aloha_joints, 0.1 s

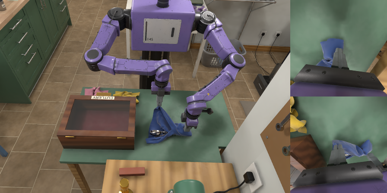R joints 72 24 95 108 -79 -112 120, 437 -7 110, 17 0 -98, 0 100 0, 2. L joints 68 30 102 79 -76 -104 -10, 561 136 54, 0 -1 -100, 100 -1 0, 0. Torso joints 833. Base. Camera 1150 -117 931, -68 3 -73, 0 100 4
[1.179, 0.526, 1.772, 1.387, -1.325, -1.818, -0.172, 0.00, 1.264, 0.414, 1.655, 1.892, -1.386, -1.955, 2.093, 0.02, 0.833, 0.000, 0.000, 0.000]

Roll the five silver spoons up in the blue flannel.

[1.171, 0.525, 1.767, 1.383, -1.337, -1.802, -0.181, 0.00, 1.264, 0.414, 1.655, 1.892, -1.386, -1.956, 2.093, 0.00, 0.833, 0.000, 0.000, 0.001]
